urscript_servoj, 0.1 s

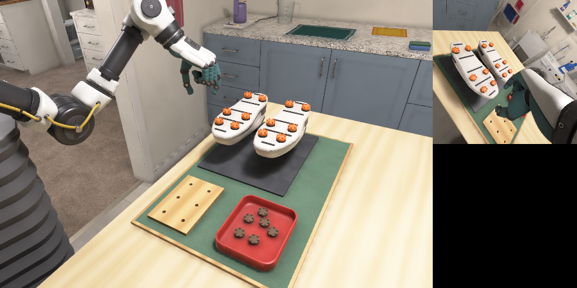R joints 38 -9 94 -38 -104 35, 539 -254 1115, 0 0 -100, 64 -76 0, 30, tips 15 16 124, 15 77 125, 7 44 74, -10 40 66, -22 39 59. Torso joints 453. Base. Camera 66 -824 1445, 55 62 -56, 73 -69 -4
servoj([0.6609, -0.1586, 1.6432, -0.6566, -1.8090, 0.6172])
rq_move(176)
set_thumb([0.015, 0.016, 0.124])
set_index([0.015, 0.077, 0.125])
set_middle([0.007, 0.044, 0.074])
set_ring([-0.010, 0.040, 0.066])
set_little([-0.022, 0.039, 0.059])
set_torso([0.453])
set_base([0.000, 0.000, 0.0000])

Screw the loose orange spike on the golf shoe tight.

servoj([0.6507, -0.1457, 1.7247, -0.5869, -1.8352, 0.4852])
set_index([0.015, 0.078, 0.125])
set_little([-0.021, 0.039, 0.059])
